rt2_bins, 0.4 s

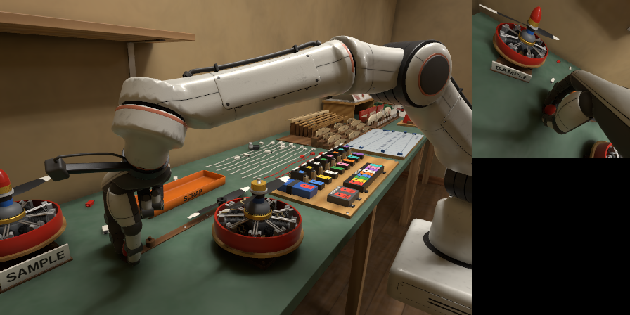R 553 563 15, 0 -1 -100, 94 -34 0, 24, tips 21 43 177, 34 87 178, 9 89 178, -14 62 79, -32 60 72. Base. Camera 111 821 334, 59 -76 -29, -79 -62 1

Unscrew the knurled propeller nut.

0 128 128 128 128 128 128 173 128 122 128 128 137 128 128 135 128 128 125 136 129 126 133 128 128 128
